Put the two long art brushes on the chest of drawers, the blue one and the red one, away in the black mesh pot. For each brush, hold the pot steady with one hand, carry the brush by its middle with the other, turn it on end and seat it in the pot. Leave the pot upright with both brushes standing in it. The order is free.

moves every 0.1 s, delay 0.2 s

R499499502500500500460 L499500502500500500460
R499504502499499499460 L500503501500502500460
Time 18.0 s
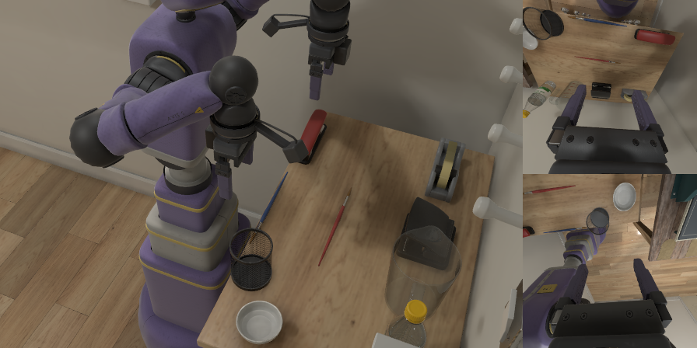C547 R493667399500600500462500407068e444646400 L530668457500600500538500593068e523632512

R499512502499498497460 L501509500500506500460
R499523502498497493467e493527490 L503519497500513500460
R499536501496495489500e488542488 L505530494500520500500
R499545501496493487500e482549491 L507537493499524500500
R499549502496492486500 L507541492499527500500
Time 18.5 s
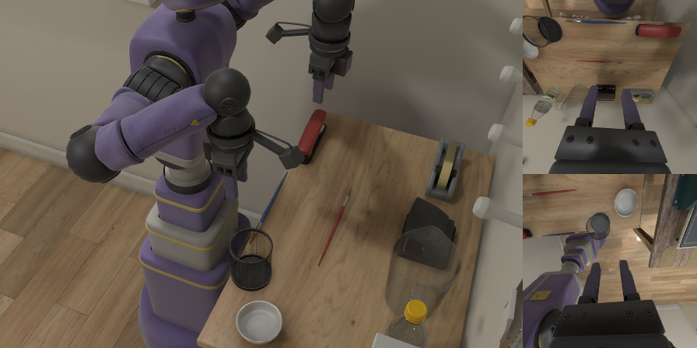C547 R493678399510599496467500406024e440658397 L532676455500600501555500584024e526636510

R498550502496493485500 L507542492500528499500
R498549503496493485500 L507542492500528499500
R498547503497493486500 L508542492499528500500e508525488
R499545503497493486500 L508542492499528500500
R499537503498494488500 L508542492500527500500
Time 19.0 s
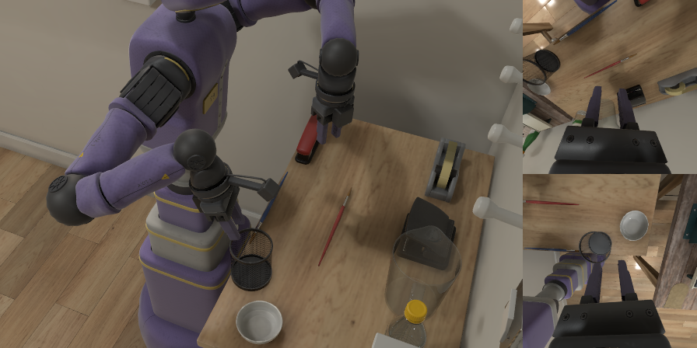C547 R493705399537592493481500402024e424684401 L537700449500600500589500545024e533649506

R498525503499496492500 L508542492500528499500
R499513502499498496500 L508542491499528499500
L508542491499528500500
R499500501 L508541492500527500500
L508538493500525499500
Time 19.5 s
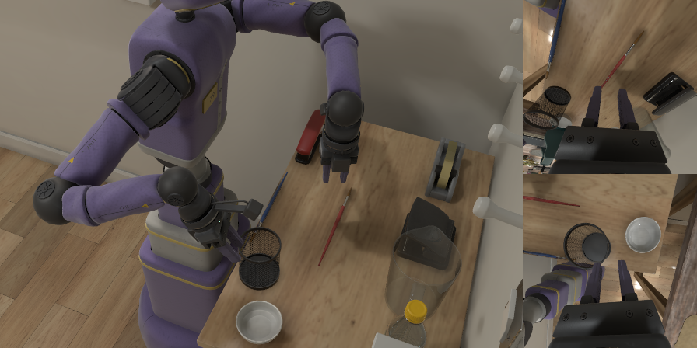C547 R493718399550586493487500401024e416692409 L541724444500600500600500493024e534665499

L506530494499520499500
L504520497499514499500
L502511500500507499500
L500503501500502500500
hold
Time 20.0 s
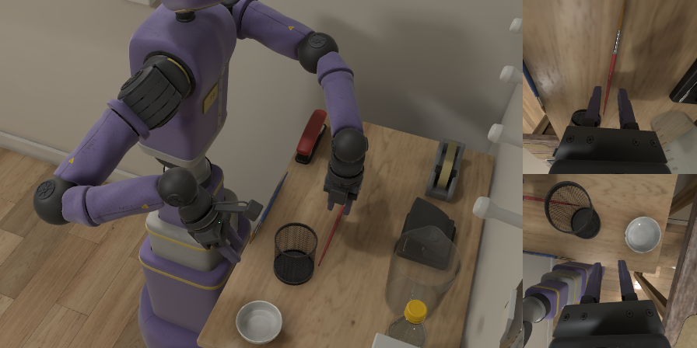C547 R493718399550587493487500401024e416692409 L544738440500600500592500461024e531676493

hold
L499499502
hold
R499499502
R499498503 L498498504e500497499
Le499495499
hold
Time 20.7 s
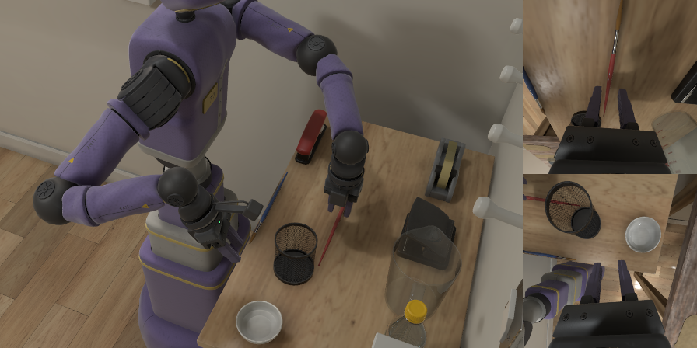C547 R493718400550587493487500401024e416692409 L544738440500600500592500461024e531676493

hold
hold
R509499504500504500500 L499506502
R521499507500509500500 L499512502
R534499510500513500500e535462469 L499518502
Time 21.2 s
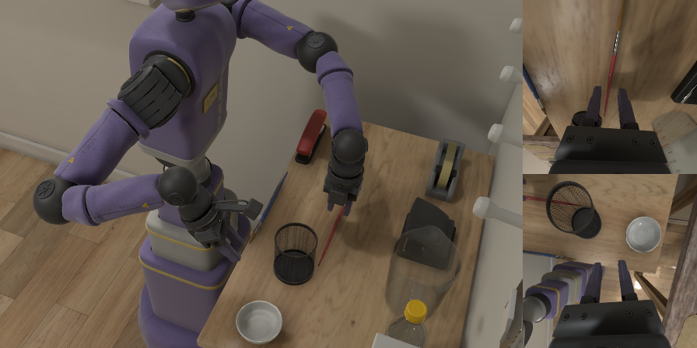C547 R495717400549587492485500401024e417691408 L544739440500600500592500461024e531676493

R541500512500516500500e549448466 L499520501
R537508509500513500500e550456476 L499515501
R528516505500508499500e541476487 L499508502e496507497
R519519501e528492494 Le497504498
R512519499
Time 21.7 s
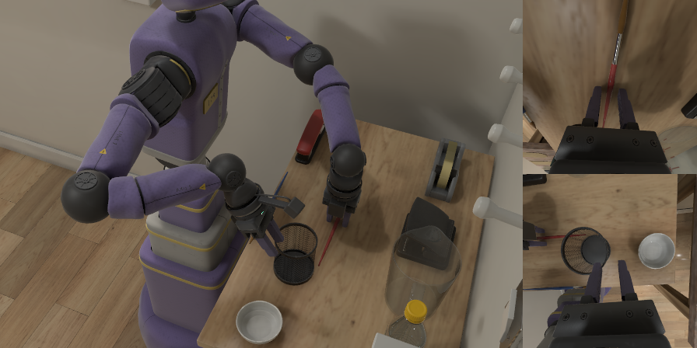C547 R513721403546587481463499407024e439672395 L545748440500600500592500461024e529681491

R507514498
R504508499
hold
hold
hold
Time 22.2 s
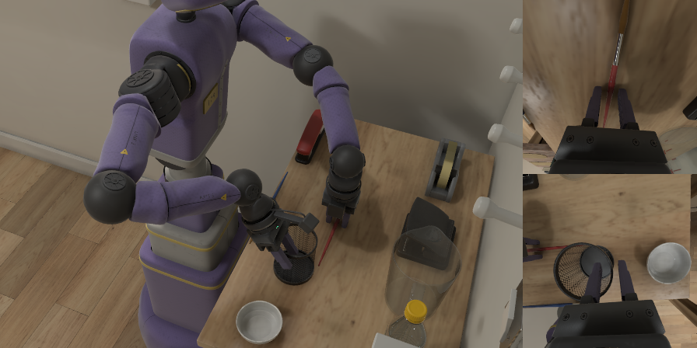C547 R518728402546587481462500407024e445671394 L544748440500600500592500461024e529682492

R499499501500500500493 L498499503499501500493
hold
L499499502500500500500
R500499502500500500493 L499499502500500500493
hold
R499499501500500500497 L499499502500500499496
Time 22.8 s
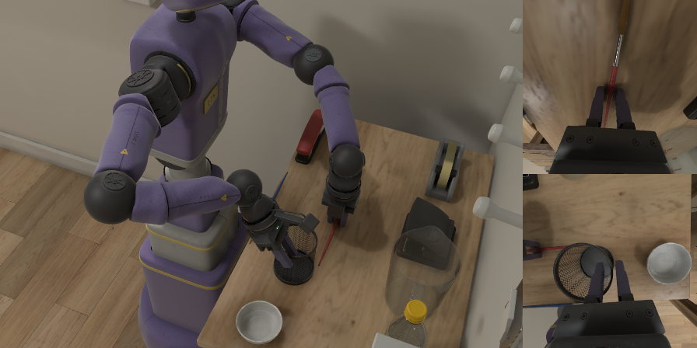C547 R518728402546587481462500407011e445671394 L544748440500600500592500460011e529682492

hold
R499499501499500500497
hold
L498499503500500500497
R499499502500500500504 L498496503
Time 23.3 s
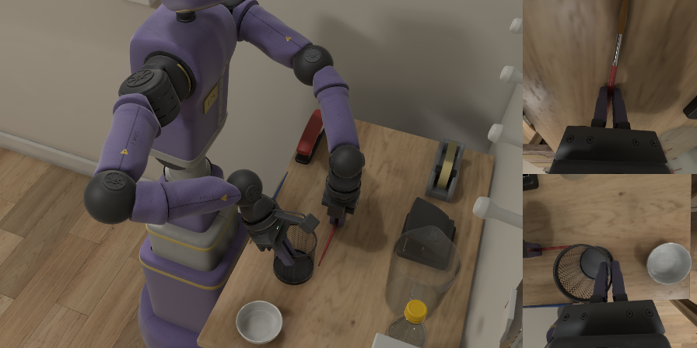C547 R518728402546587481462500407006e445671394 L544748440501600500592499460008e529682492

L499490503
L502482504501502499500
L506475506503507497500
L511472509505513495500
L516472512507519492500
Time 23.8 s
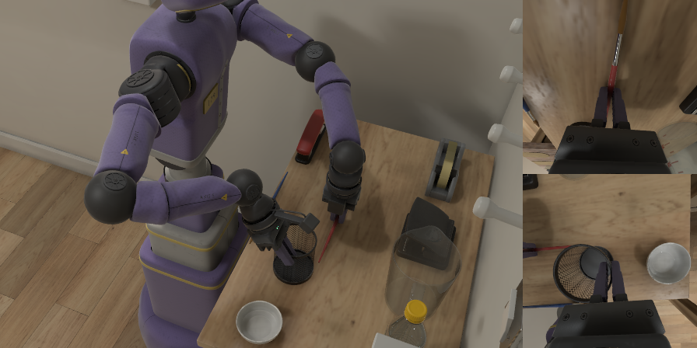C547 R518728402546587481462500407006e445671394 L545743441502600501591499458008e530677493

L520473514509522491500
L522475514510523490500
L523475514510524489500
L523474514510525489500e501484502
L523474511509525489500e500484502
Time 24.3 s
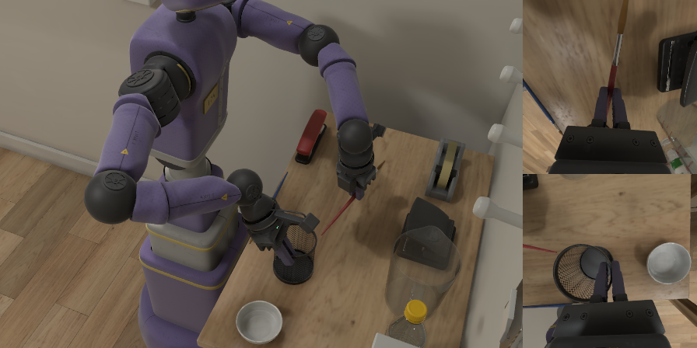C547 R518728402546587481462500407006e445671394 L556728446520597512568495426008e532668494

L522474507508524489500e499484504
L521473500506524487500
L520473492503524486500
L519474486501524486500
L518474483499524486500
